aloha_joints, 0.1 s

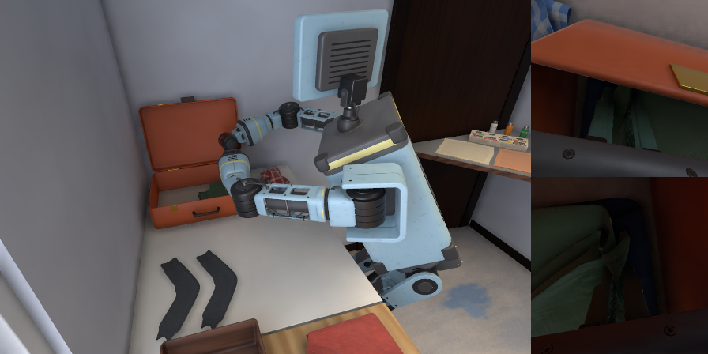R joints 123 28 -108 71 101 -79 -77, 606 -204 48, -7 0 -100, -88 -48 6, 9. L joints 111 -2 -88 65 84 -80 6, 547 -95 47, 1 -16 -99, 87 49 -7, 12. Torso joints 368. Base. Camera 146 919 773, 23 -83 -50, -97 -25 -3
[1.932, -0.040, -1.538, 1.129, 1.466, -1.388, 0.108, 0.11, 2.148, 0.486, -1.879, 1.243, 1.762, -1.375, -1.348, 0.09, 0.368, 0.000, 0.000, 0.000]

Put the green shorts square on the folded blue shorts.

[1.922, -0.035, -1.525, 1.125, 1.485, -1.390, 0.096, 0.31, 2.145, 0.466, -1.880, 1.206, 1.780, -1.415, -1.366, 0.31, 0.368, 0.000, 0.000, 0.000]
